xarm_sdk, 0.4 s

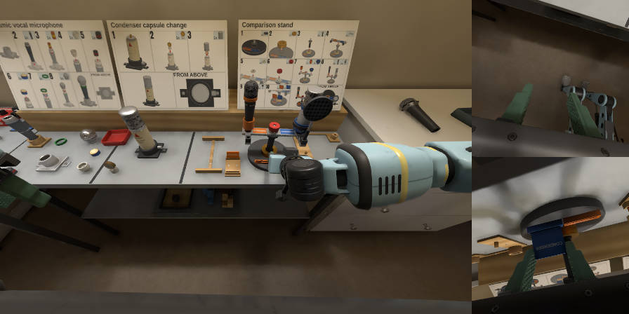R 574 -142 66, 82 -1 -57, 3 100 2, 45. L 334 374 211, 0 1 -100, 5 -100 0, 52. Base. Head 1 49. Camera 218 2 462, 66 1 -75, 2 -100 0
right.set_servo_cartesian([573.9, -141.6, 66.0, 177.7, 55.4, 176.4])
right.set_gripper_position(346)
left.set_servo_cartesian([334.2, 373.8, 210.7, -179.7, -0.2, 2.9])
left.set_gripper_position(403)
base.move(0.0, 0.0, 0.0)
head.move(1.1, 48.8)

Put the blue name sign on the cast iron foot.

right.set_servo_cartesian([574.4, -143.9, 63.2, 178.1, 54.8, 176.7])
right.set_gripper_position(270)
left.set_servo_cartesian([334.6, 373.8, 210.6, -179.7, -0.2, 2.9])
base.move(0.0, -0.1, 0.0)
head.move(1.2, 48.7)
